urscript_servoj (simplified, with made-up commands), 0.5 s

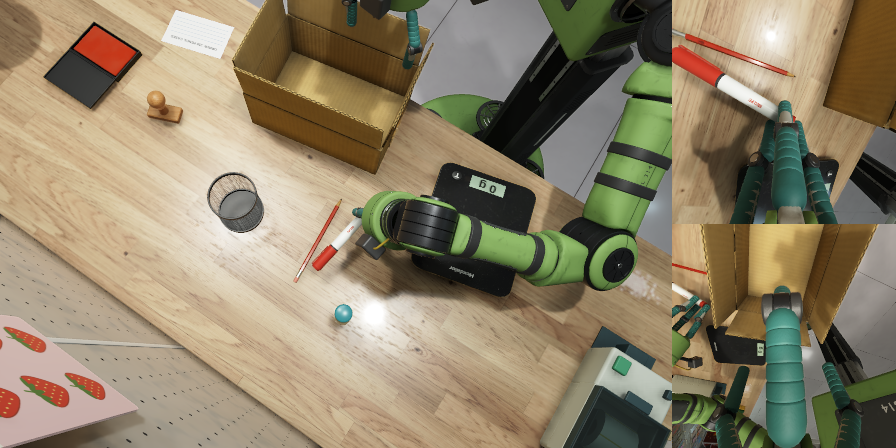R joints 116 6 -88 85 -64 96 -99, 410 53 280, 0 0 -100, 0 -100 0, 102. L joints 41 48 -26 100 77 -97 33, 501 245 84, 14 -39 -91, -1 -92 39, 20. Torso joints 782. Camera 633 440 897, -9 -23 -97, -95 32 1
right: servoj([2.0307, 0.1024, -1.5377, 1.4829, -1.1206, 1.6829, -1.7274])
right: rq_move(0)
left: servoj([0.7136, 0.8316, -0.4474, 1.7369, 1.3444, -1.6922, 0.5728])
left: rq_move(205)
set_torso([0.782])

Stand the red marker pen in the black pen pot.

left: servoj([0.8678, 0.6905, -0.3900, 1.4653, 1.4613, -1.7257, 0.7952])
left: rq_move(220)
